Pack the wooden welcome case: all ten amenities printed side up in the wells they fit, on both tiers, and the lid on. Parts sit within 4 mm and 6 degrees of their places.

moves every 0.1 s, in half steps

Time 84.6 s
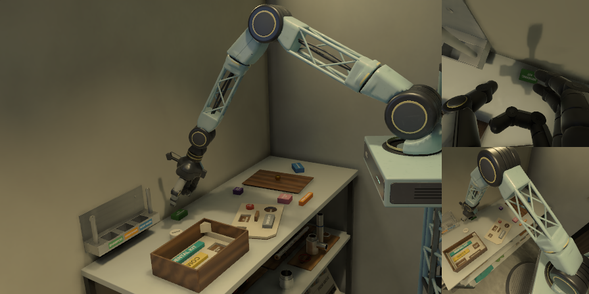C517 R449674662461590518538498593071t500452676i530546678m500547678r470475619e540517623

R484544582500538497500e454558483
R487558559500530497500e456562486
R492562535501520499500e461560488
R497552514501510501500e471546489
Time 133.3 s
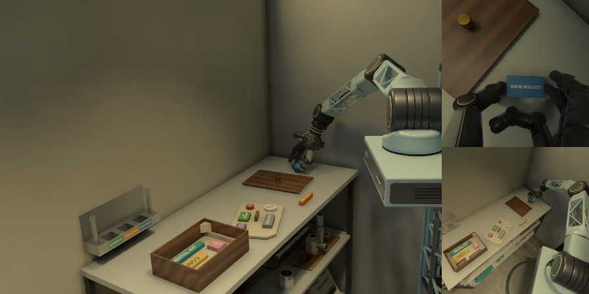C517 R586696779458591498491498600074t500471675i530576678m500569678r470475619e653573689

R497456497500498500500
R492428488500492500500
R485412470500486500500
R469414441500478500500
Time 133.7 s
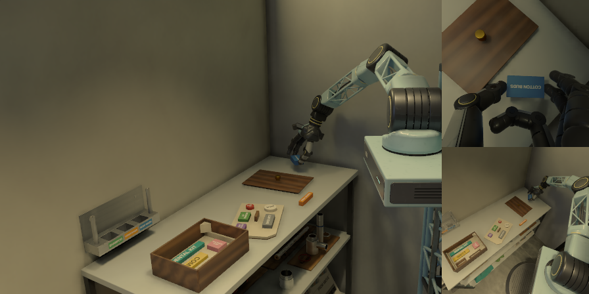C517 R585683776459591496486498599074t500471676i530576678m500569678r470475619e654561687

R451428414499470499500e510426485
R440454397499464499500e502440487
R438476388497460500500e495452489
R433490384499460501500e489466494
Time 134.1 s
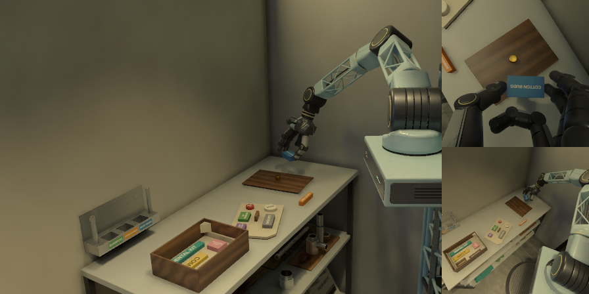C517 R573672755461591486462498592074t500471676i530576678m500569678r470475619e655546684

R433498384499460501500e485474495
R435500382497460500500e477478497
R433500384497460500500e469482499
R432500382497460500500e465484501
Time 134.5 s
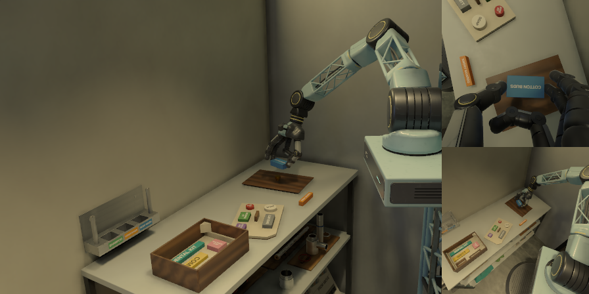C517 R559672729467591475436498577074t500471676i530576678m500569678r470475619e651540683

R433500384497460500500e459484500
R433500384497460500500e453486500
R436502384500460500500e450488500
R436500384500460500500e448490500
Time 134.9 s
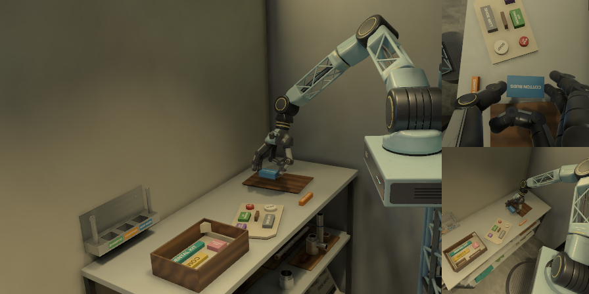C517 R545672704476591467417498555074t500471676i530576678m500569678r470475619e641536683

R435498385497462500500e439492500
R433498384497462500500e431496500
R433500384500460500500e429498498
R435500382500460500500
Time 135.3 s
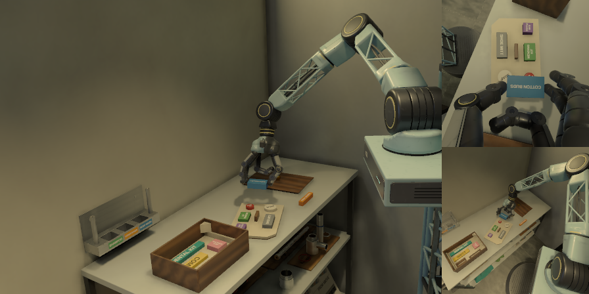C517 R531672679487591461404498528074t500471676i530576678m500569678r470475619e627535682

R436500384499462499500
R435500382497462500500e414504491
R435498382499462501500e414508488
R436498384500462500500e410510484
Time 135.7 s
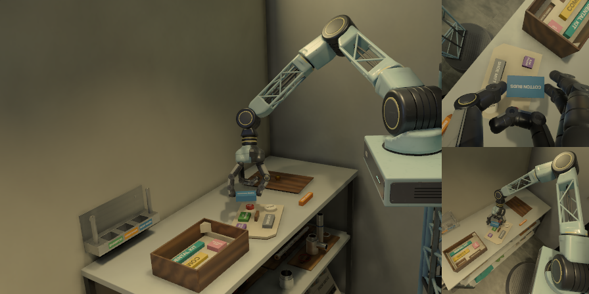C517 R518672653499591458400498499074t500471676i530576678m500569678r470475619e608535680

R435500385500460500500
R435500382499460501500
R435498382499462501500e397516468
R435498382500462500500e395520462
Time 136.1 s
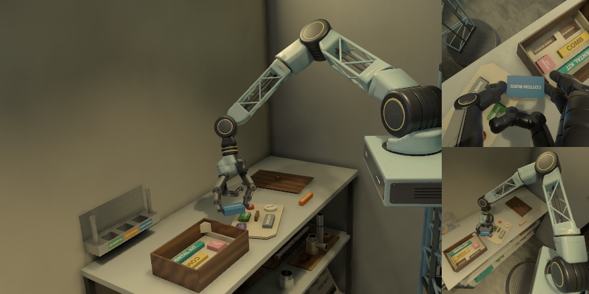C517 R504672628511591459405498470074t500471676i530576678m500569678r470475619e586537674

R435500382500462500500e394522455
R435500382500462500500e395522448
R435500382499462501500e395526442
R436506381499462501500e394532435
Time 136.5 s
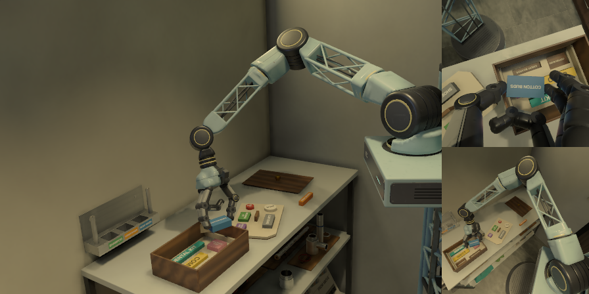C517 R490672603523590464417498444074t500471676i530576678m500569678r470475619e562543663

R438514385501462501500e394540430
R443530394501466501500
R451546411500470503500
R467558440499478501500
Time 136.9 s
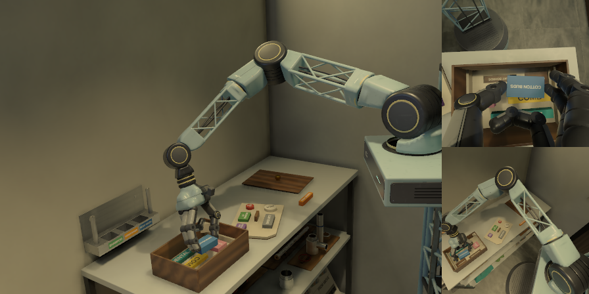C517 R478678580531591471435498424074t500471676i530576678m500569678r470475619e541552648

R481560466500486500500
R493546487e482536487
R499530496e493526498
R501516501
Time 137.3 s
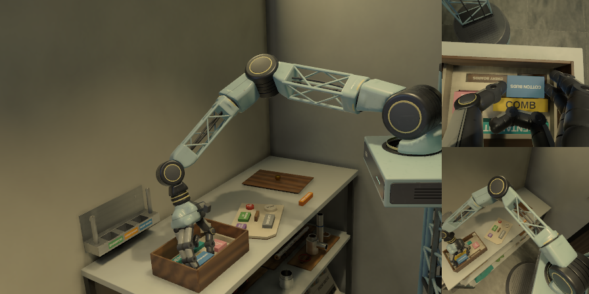C517 R475688575533590473440499420074t500471676i530576678m500569678r470475619e535561643

R500508500
R500502500
hold
hold
